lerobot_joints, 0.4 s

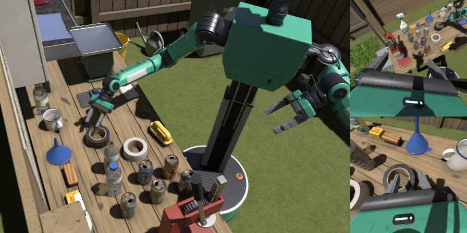R joints -26 28 38 96 59 -43 152, 406 -669 91, 75 -14 -64, -18 -98 0, 50. L joints 70 38 -41 123 -98 83 -8, 526 68 563, 36 -65 -67, -93 -21 -29, 110. Torso joints 885. Camera 1306 -132 1259, -68 -11 -72, -29 95 14
{"right_j1.pos": -26.5, "right_j2.pos": 28.2, "right_j3.pos": 37.6, "right_j4.pos": 96.0, "right_j5.pos": 58.6, "right_j6.pos": -42.9, "right_j7.pos": 151.6, "right_grip.pos": 45, "left_j1.pos": 70.3, "left_j2.pos": 37.6, "left_j3.pos": -41.0, "left_j4.pos": 122.5, "left_j5.pos": -97.9, "left_j6.pos": 82.9, "left_j7.pos": -8.0, "left_grip.pos": 100, "t1.pos": 884.6}

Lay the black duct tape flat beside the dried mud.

{"right_j1.pos": -22.6, "right_j2.pos": 28.0, "right_j3.pos": 34.5, "right_j4.pos": 88.8, "right_j5.pos": 60.1, "right_j6.pos": -39.5, "right_j7.pos": 146.6, "right_grip.pos": 45, "left_j1.pos": 70.3, "left_j2.pos": 37.6, "left_j3.pos": -41.0, "left_j4.pos": 122.5, "left_j5.pos": -97.9, "left_j6.pos": 82.9, "left_j7.pos": -8.0, "left_grip.pos": 100, "t1.pos": 884.6}
